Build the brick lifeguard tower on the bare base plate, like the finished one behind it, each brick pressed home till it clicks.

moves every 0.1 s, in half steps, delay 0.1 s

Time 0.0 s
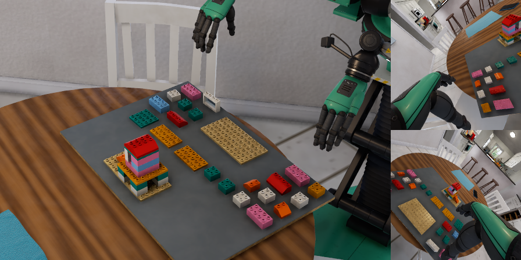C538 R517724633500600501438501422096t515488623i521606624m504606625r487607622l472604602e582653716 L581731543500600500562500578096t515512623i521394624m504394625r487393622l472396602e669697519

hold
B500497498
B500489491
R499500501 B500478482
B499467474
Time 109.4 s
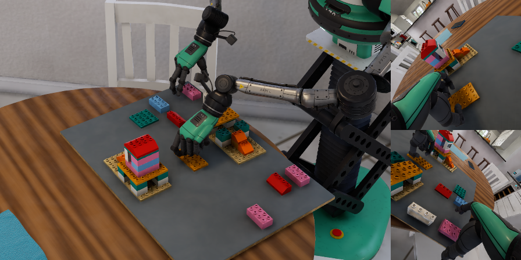C538 R498779658502600499421501439096t515491624i524603625m506605625r490540566l478539559e524698753 L498783580500600500581500559023t516480606i517427607m506457574r490460566l479461560e600723567

R500498500i500489500m500488500 L501522499t501497500i500502500
Rt500509500i500490500m500488500 L501514501t501495500i500505500
R500498500501502501500t500511500i500489500m500488500 L500510500
Rt500513500i500489500m500488500 L500506500t500498500i500499500
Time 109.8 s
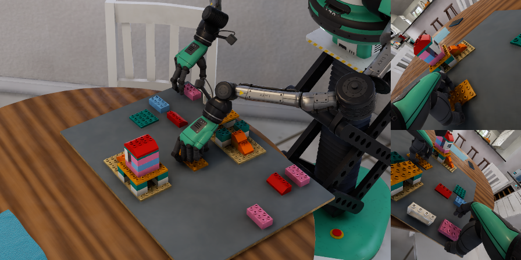C538 R498778658501600500420501439062t515509625i524586626m506587625r490540566l478539559e524698753 L498787580500600500581500559020t517478607i517429607m506457574r490460566l479461560e600725569

R500498500i500490500m500488500 Lt500498499i500502500r500500499l500500499
Rt500503500i500495500m500495500 Lt500495499i501505499m500500497r500500497l500500497
R499498501t500502500i500495500m500495500 L500504500t500493498i501508498l501500497
R500498500501500501500t500502499i500497499m500498499 L500498500t501493498m500500497r500500497
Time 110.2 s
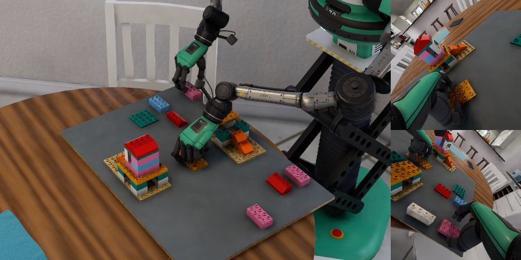C538 R498778659501600500420501440045t515518625i524577626m506577625r490540566l478539559e524698753 L498787580500600500581500559020t517477606i517429607m506457572r490460564l479461558e600725569

R500498500t500501500i500498500m500498500 L500492500t501492498i501508498m500500497r500500497l501499498
R500496500t500502500i500498500m500498500 L500484500m500500497l501500498
Rt501507499i500496499m500496499r500500498l501500498 L500478500t501495499i501505499m500500497r500500497l500500498
Rt501500500i500501500m500499500r500499500l501500500 L504470501500504500500t500497499i500503499m500500497l500500498
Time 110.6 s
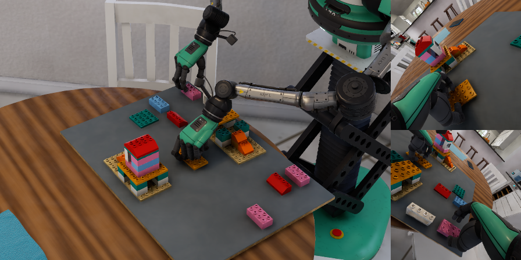C538 R498778659500600501420501440037t515521624i524572625m506574625r490540565l478539559e524698753 L498784580500600500581500559019t517477607i517430608m506456568r490460561l479460555e600725568

Rt500498500i500502500r500500501 L510460507500512500500m500500497r500499497l500500498
R500498500501500501500m500502501r500500501 L522448515500534500500l500499498e528474462
L535440525500556500500m500499499e542468448
L543442530500570500500t501496499r499499499
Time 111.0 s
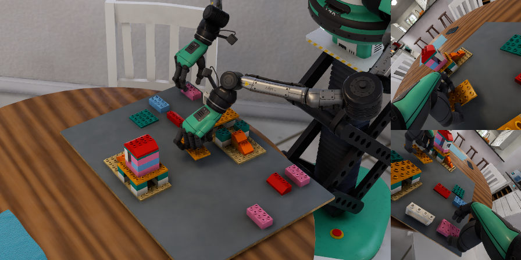C538 R497777659500600501420501440040t515520624i524574625m506574625r490540566l479539559e524697753 L502774583500600500592500540019t517477607i517430608m506456565r490459558l479460552e605720561

L547450535501576499500i501504499m500499499l500499500
L549456536501580499500t501495498i501505498m500499498r500499499l500499499
L550462535501582499500t501494498i501506498r500499499
L550470535500582500500t501493498i501507498
